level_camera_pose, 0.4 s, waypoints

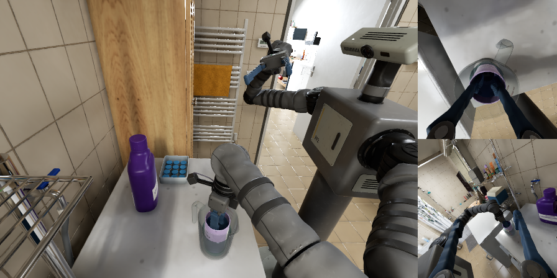R 199 127 656, -41 21 -89, -81 37 46, 124. L 51 520 373, -6 100 3, 45 0 89, 20. Camera 627, 3 50 86, 100 -5 0
R550532414459521411419537546124 L513630343494600503545500589020

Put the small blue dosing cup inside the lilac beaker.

L513633343494600503545500589023
